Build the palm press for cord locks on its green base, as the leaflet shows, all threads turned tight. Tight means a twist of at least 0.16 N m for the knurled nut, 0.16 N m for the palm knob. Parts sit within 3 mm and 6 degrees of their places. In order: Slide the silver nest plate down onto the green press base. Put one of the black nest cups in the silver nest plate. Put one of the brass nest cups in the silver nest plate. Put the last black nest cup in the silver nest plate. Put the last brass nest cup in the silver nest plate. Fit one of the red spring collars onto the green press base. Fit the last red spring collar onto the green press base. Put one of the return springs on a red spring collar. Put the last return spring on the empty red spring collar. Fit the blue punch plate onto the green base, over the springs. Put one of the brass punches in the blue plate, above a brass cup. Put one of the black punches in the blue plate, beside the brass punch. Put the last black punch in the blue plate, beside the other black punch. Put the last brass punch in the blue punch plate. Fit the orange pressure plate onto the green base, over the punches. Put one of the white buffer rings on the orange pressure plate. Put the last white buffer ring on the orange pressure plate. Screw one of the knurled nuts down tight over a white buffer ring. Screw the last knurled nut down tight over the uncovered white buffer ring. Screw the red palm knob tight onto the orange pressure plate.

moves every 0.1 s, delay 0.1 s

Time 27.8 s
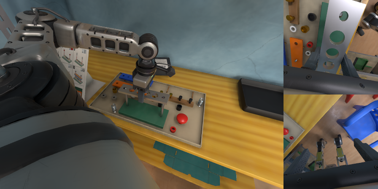C545 R586549265500600500560500420110e605503196 L503598346495600503461501408048e434531342 E553545

hold
L499505499500499503500
L499503499501499506500
L500507498501499505500
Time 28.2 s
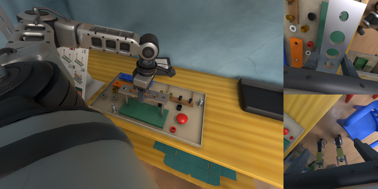C545 R586549265500600500560500420110e606503196 L503598345493600504461501408048e435531342 E553545

L500510498
L500511498499500501500
hold
hold
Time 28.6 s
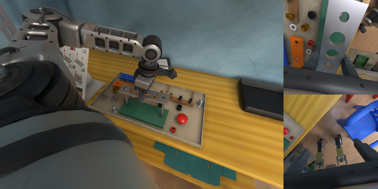C545 R586549265500600500560500420110e606503196 L503598346490599506461502408048e438531343 E553545

hold
L498505499500499503500
L496503500501499506500
L496506500
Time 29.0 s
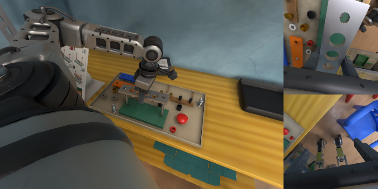C545 R586549265500600500560500420110e605503196 L503599345488599506461501408048e438531343 E553545

L497510499
L497511499
hold
hold
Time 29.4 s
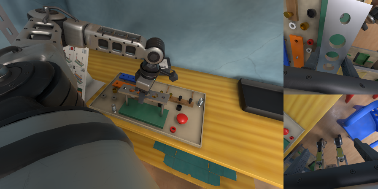C545 R586549265500600500560500420110e605503196 L503599346486599508461502408048e440531344 E553545

hold
L499505500499499503500
L500503501500499505500
Re500500499 L500506501e509496504
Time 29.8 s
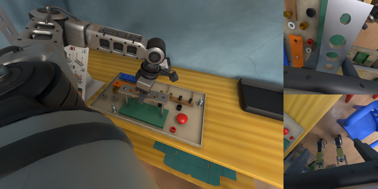C545 R586549265500600500560500420110e606503196 L503599346483598508461501408048e441530345 E553545

L500510501
L500511501
hold
hold
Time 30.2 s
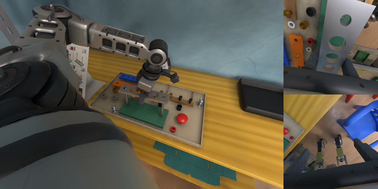C545 R586548265500600500560500420110e606503196 L503600346482598509462501408048e443529346 E553545

hold
L498504499
L498501498499500501500
L498505498
L498509498
